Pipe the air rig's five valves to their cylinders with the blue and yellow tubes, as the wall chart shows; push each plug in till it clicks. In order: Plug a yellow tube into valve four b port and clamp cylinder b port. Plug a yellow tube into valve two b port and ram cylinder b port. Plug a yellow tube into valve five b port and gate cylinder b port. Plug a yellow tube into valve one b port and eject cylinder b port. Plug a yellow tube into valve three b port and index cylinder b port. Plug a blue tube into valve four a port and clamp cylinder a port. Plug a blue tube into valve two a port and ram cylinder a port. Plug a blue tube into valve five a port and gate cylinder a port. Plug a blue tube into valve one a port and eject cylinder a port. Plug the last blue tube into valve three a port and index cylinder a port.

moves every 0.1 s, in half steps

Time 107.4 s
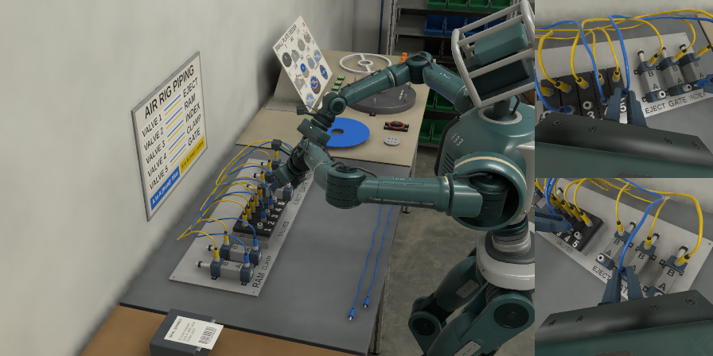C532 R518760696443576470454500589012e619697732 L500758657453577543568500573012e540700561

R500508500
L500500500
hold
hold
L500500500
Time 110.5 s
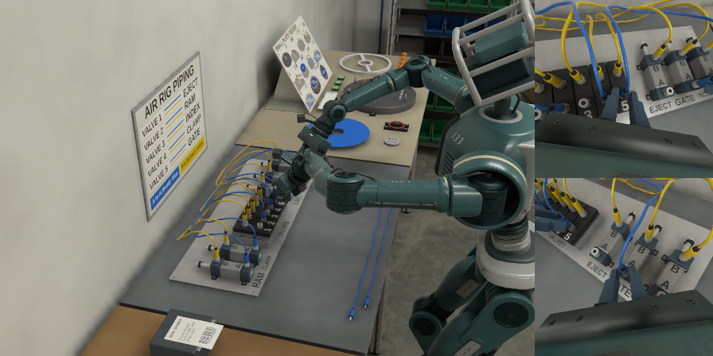C532 R519766696444577471453499588019e618699732 L500763657453577543568501573018e540702562

R526452509517492486500 L519450474478512492500
R536446510521490481500 L525446461472516492500
R541458504523488480500e504454495 L530456449470518492500e504448483
R545472499524488478500 L531472439467518490500
R548488496527488478500 L532488432467516490500
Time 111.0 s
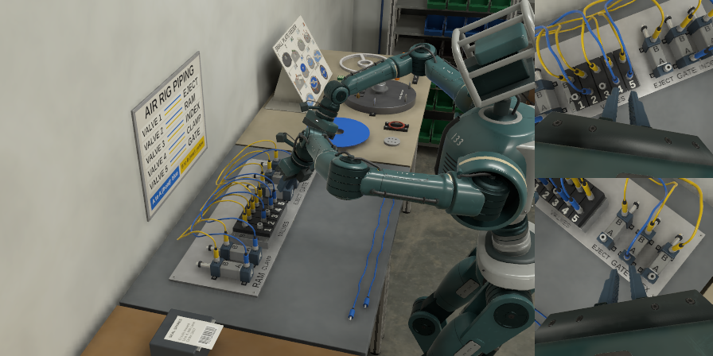C532 R528754698459590482445491583019e620689732 L507752646463589528578513561018e541690557

R551496493527488478500 L533496425467518490500
R552504492525488477500 L532502422467518490500
R551502493525486480500 L532504420467518490500
R551502493525488480500 L532502422467518490500e505478475
R551502493525488477500 L532502422467518490500
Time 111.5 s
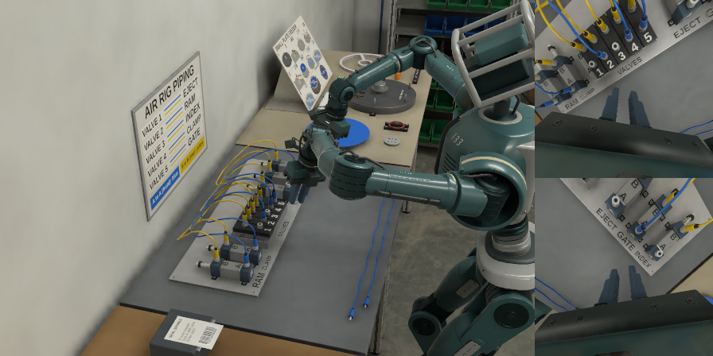C532 R542754696478598501433485573019e618683730 L515751626474596506588521542018e541685550

R551500493525488477500 L531500421467516490500
R551500493525488480500 L531502421467516490500
R551498493525488480500e483474480 L531500421465518491500
R549498495525488477500e480472477 L532498422467518493500
R549498495525488477500 L531498421468518491500
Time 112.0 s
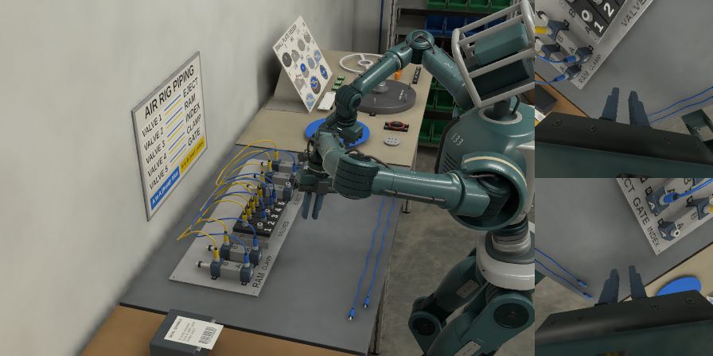C532 R555754694497598522422484561019e614677725 L523751606480596480595524520018e543681543

R551500493527488478500 L531498421467518490500
R549498495525488480500 L529498423467518490500e507484485
R549498495525488480500 L529498423467518490500
R552504495524488478500 L532504420467516490500
R555512492525488477500 L533512415467516490500
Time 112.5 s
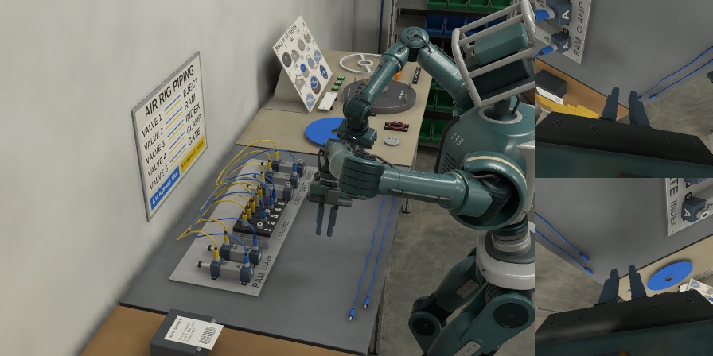C532 R568753693511589544413487548019e608673719 L531751584483588456598518498018e545678538

R557522491527488478500 L536522412468518491500
R557532491525488480500e456506462 L536532409468518491500
R559540490523490480500 L537544408471516491500
R557546488521490481500 L536550409472514492500e500522482
R553548490520490483500 L535552416474514494500
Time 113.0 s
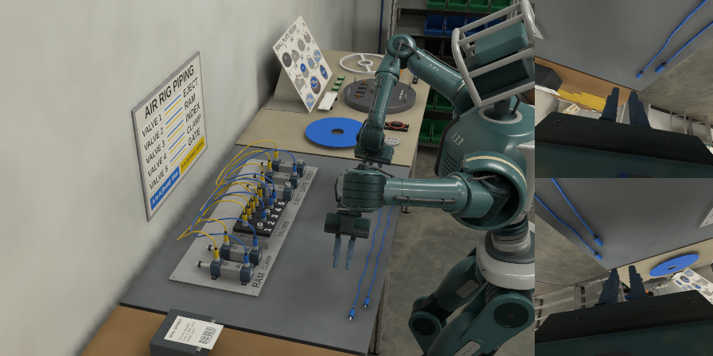C532 R584762690521574564407495536019e596676710 L540760560480574436597508479018e545682531

R549548492517492486500 L531550424477514493500
R538548493512494489500 L524548441482510493500
R526546494509496492500 L517548459488506495500
R513540498 L510542479493502499500
R506532500503500497500 L504532493
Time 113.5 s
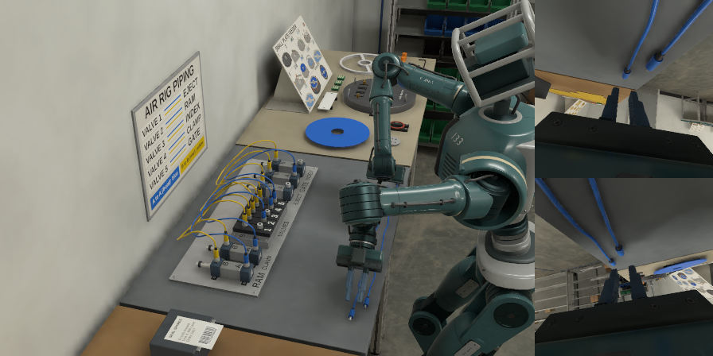C532 R592774688523564573405500531019e587687703 L545773546478565427596500471018e544690530

R502520501 L501518498
R500508500
hold
hold
hold
R498510499499498502500 L494510500498502499500
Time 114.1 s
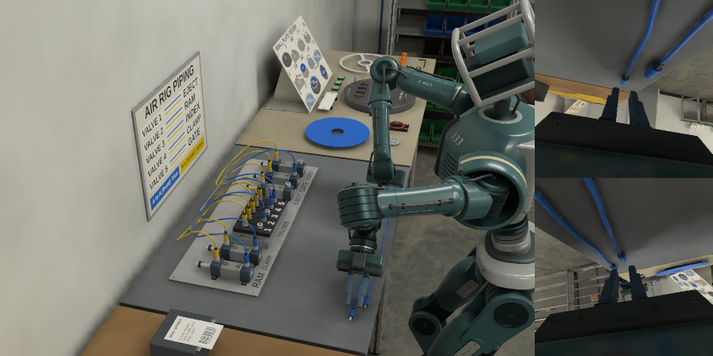C532 R593776688524564573405500531019e586689702 L545776546477564427596500471018e543692530

R497520497499496502500 L492520501498504499500
R497524497 L494524500
R497522500 L497522500
R499518502 L500518500
R500514500 L500512500
